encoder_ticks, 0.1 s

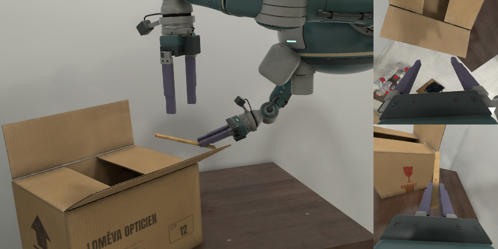R joints -50 45 -8 102 -104 -34 -42, 255 -348 216, 94 -9 -32, -5 -99 15, 17. L joints 92 13 -78 70 88 -101 -163, 398 55 425, 0 -2 -100, -65 -76 2, 80. Torso joints 842. Camera 576 894 590, -21 -95 -24, -97 23 -6
1481,2558,1952,3208,869,1657,1565,17,3095,2194,1162,2844,3052,895,193,80,842

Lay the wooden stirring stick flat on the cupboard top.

1502,2484,1947,3153,913,1646,1564,0,3095,2194,1162,2844,3052,895,193,80,842
